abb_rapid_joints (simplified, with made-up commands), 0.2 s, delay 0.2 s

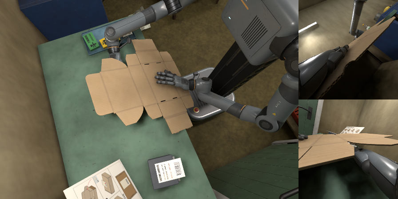R joints 33 25 -13 59 95 -71 -60, 619 -135 781, -11 53 -84, 49 77 42, 28, tips 58 103 74, 33 143 97, 6 153 101, -22 144 97. L joints 3 32 -68 88 -103 -48 123, 414 -22 738, 77 -22 -61, -52 35 -78, 28, tips 60 -103 73, 33 -142 96, 6 -153 102, -22 -144 97. Torso joints 644. Base. Camera 622 294 1657, -10 -28 -96, -93 36 -1
T_ROB_R: MoveAbsJ [32.9,25.1,-12.7,59.4,94.5,-71.3,-60.4], v10, fine, tool0;
T_ROB_R: g_MoveTo 28.3;
T_ROB_R: Set_thumb [58.1,103.1,74.3];
T_ROB_R: Set_index [33.3,142.8,96.6];
T_ROB_R: Set_middle [5.6,153.0,101.1];
T_ROB_R: Set_ring [-21.8,143.9,97.4];
T_ROB_L: MoveAbsJ [3.2,32.3,-67.6,87.6,-103.3,-48.1,122.9], v10, fine, tool0;
T_ROB_L: g_MoveTo 28.3;
T_ROB_L: Set_thumb [60.0,-102.9,73.3];
T_ROB_L: Set_index [33.3,-142.3,96.3];
T_ROB_L: Set_middle [5.6,-153.2,101.7];
T_ROB_L: Set_ring [-21.9,-144.4,97.0];
Set_torso [644.2];
Set_base [0.0,0.0,0.0];

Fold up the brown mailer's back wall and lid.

T_ROB_R: MoveAbsJ [33.7,24.2,-13.1,58.6,94.1,-71.1,-60.7], v20, fine, tool0;
T_ROB_R: g_MoveTo 27.6;
T_ROB_R: Set_thumb [57.8,103.2,74.3];
T_ROB_R: Set_index [33.1,142.8,96.6];
T_ROB_R: Set_ring [-21.7,144.0,97.3];
T_ROB_L: MoveAbsJ [3.3,32.3,-67.6,87.5,-103.3,-48.1,123.1], v10, fine, tool0;
T_ROB_L: g_MoveTo 27.6;
T_ROB_L: Set_thumb [57.0,-103.3,74.3];
T_ROB_L: Set_index [33.1,-141.6,96.9];
T_ROB_L: Set_middle [5.6,-152.8,102.3];
T_ROB_L: Set_ring [-21.5,-143.7,98.0];
